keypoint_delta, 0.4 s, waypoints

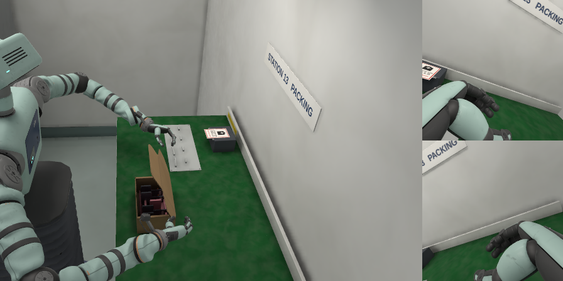R -3 949 826, 5 34 94, 100 0 -5, 30, tips 13 18 104, 18 61 105, 4 61 105. L -82 947 1231, 39 34 -86, -91 -1 -42, 30, tips 13 -18 105, 17 -61 105, 3 -61 106. Base. Camera 1123, 6 59 80, 99 -11 0

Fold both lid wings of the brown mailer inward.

R469513493517496503522467502t500500500i500499500 L466516489529496507517471503t500500500i500499500m500500500 B500500500
